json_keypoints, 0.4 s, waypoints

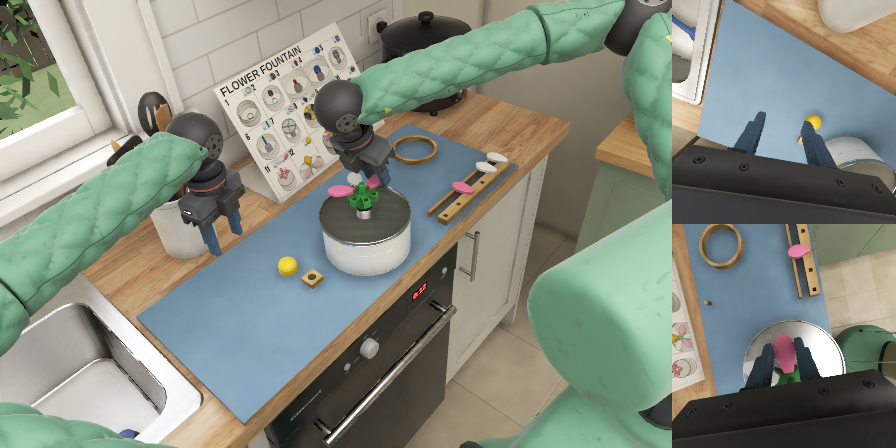R 694 -36 167, 14 -36 -92, -92 -38 1, 29. L 685 281 160, -1 0 -100, 56 -83 0, 50. Camera -57 337 799, 70 -26 -67, -42 -90 -10
{"right": {"points": [676.6, 7.9, 277.5, 716.2, -26.4, 166.8, 671.2, -45.0, 167.2]}, "left": {"points": [685.9, 280.7, 279.5, 705.0, 251.9, 159.4, 665.5, 309.9, 159.6]}}

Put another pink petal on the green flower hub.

{"right": {"points": [676.9, 8.0, 275.5, 723.5, -23.4, 164.8, 664.6, -47.8, 165.3]}, "left": {"points": [686.0, 280.8, 279.4, 705.1, 251.9, 159.3, 665.6, 309.9, 159.5]}}
